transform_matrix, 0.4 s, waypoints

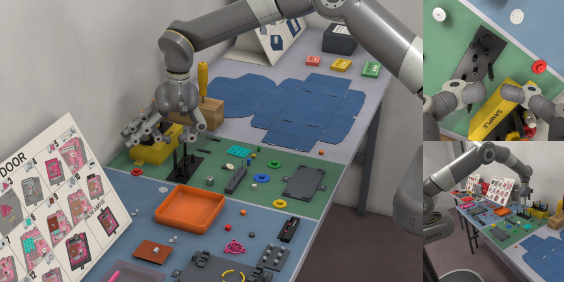R 761 17 89, 5 4 -100, 79 61 6, 16, tips 0 -21 158, 30 123 159, 0 18 160, -30 125 157. Base. Camera -36 1360 1002, 39 -77 -50, -89 -46 1
matrix: -0.611 0.790 0.049 0.761 0.791 0.610 0.040 0.017 0.002 0.063 -0.998 0.089; gripper: 0.016; thumb: 0.000 -0.021 0.158; index: 0.030 0.123 0.159; middle: 0.000 0.018 0.160; ring: -0.030 0.125 0.157
base: 0.000 0.000 0.000

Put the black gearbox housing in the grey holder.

matrix: -0.613 0.787 0.065 0.761 0.790 0.612 0.040 0.017 -0.008 0.076 -0.997 0.056; thumb: 0.000 -0.022 0.157; index: 0.030 0.125 0.157; middle: 0.000 0.019 0.160
